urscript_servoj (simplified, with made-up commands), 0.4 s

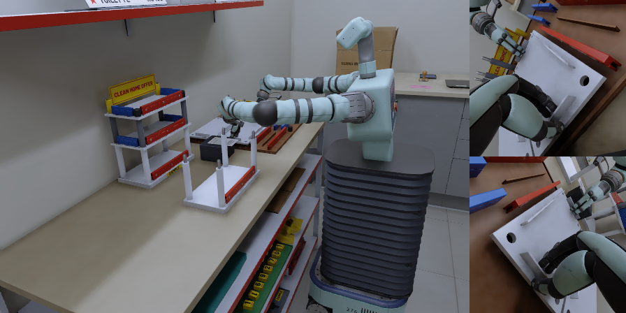R joints 71 49 -48 79 118 -77 -37, 601 -136 926, 24 1 -97, 0 100 1, 16, tips 13 25 104, 18 53 105, 4 54 105. L joints 87 57 -78 79 135 -58 -50, 603 141 926, 24 0 -97, 0 100 0, 16, tips 13 -25 105, 18 -53 105, 3 -54 106. Torso joints 212. Base. Camera -91 1512 1507, 41 -82 -40, -90 -43 -5
right: servoj([1.2335, 0.8590, -0.8320, 1.3856, 2.0620, -1.3518, -0.6402])
right: rq_move(205)
right: set_thumb([0.013, 0.025, 0.104])
right: set_index([0.018, 0.053, 0.105])
right: set_middle([0.004, 0.054, 0.105])
left: servoj([1.5257, 0.9930, -1.3631, 1.3824, 2.3500, -1.0167, -0.8733])
left: rq_move(205)
left: set_thumb([0.013, -0.025, 0.105])
left: set_index([0.018, -0.053, 0.105])
left: set_middle([0.003, -0.054, 0.106])
set_torso([0.212])
set_base([0.000, 0.000, 0.0000])

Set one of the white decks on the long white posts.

right: servoj([1.2340, 0.8575, -0.8324, 1.3824, 2.0620, -1.3527, -0.6413])
right: rq_move(240)
right: set_thumb([0.013, 0.030, 0.104])
right: set_index([0.018, 0.045, 0.106])
right: set_middle([0.004, 0.047, 0.105])
left: servoj([1.5257, 0.9916, -1.3630, 1.3795, 2.3506, -1.0181, -0.8741])
left: rq_move(248)
left: set_thumb([0.013, -0.032, 0.105])
left: set_index([0.018, -0.045, 0.106])
left: set_middle([0.003, -0.045, 0.106])
set_base([0.000, 0.000, 0.0002])
